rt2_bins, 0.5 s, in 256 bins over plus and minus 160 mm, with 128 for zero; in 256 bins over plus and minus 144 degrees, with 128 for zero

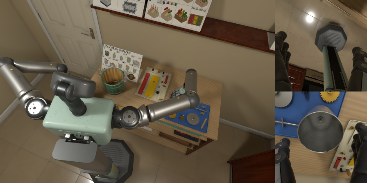R 472 -628 194, -1 1 -100, -1 100 1, 126, tips 0 -75 145, 23 74 147, 0 74 147, -23 74 147. L 382 257 221, 1 0 -100, 14 -99 0, 126, tips 0 76 145, 23 -74 147, 0 -74 147, -23 -74 147. Base. Camera -224 -286 1327, 53 3 -85, 10 -99 3

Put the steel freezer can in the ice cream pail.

0 131 128 112 128 128 128 0 128 128 128 128 128 128 128 128 128 128 128 128 128 128 128 128 128 128 0 128 128 128 128 128 128 128 128 128 128 128 128 128 128 128
